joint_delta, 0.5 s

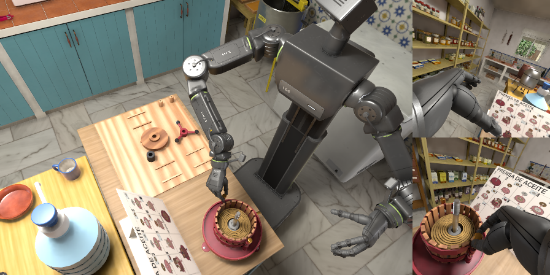R joints 74 29 -102 99 39 -37 86, 518 31 995, -10 41 -91, 96 28 2, 4, tips 13 27 104, 13 50 106, 6 38 53, -9 36 47, -18 35 43. L joints -1 53 32 125 71 -61 64, 486 345 1277, 49 -73 -49, -86 -49 -12, 81, tips 13 10 103, 18 -89 104, 3 -89 105, -11 -90 102, -24 -88 86. Torso joints 867. Base. Camera 907 260 1960, -44 -39 -81, -73 68 6

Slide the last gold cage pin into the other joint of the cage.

R480494500478485514498496t502518494i503483493m500500500r500499500l500500500 B500500500
